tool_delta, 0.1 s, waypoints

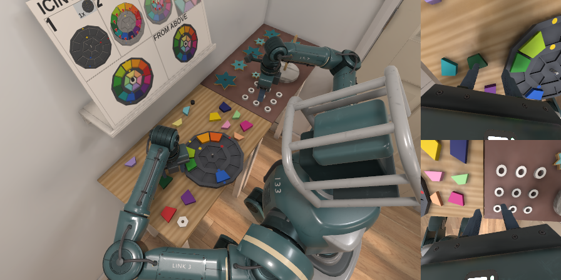R 218 722 684, -1 100 0, 34 1 94, 43. L -109 766 367, 0 100 1, 94 0 35, 50. Base. Camera 819, 2 84 54, 100 -2 0

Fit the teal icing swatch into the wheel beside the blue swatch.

R500500500500500499500 L491472501500500496500 B501500500
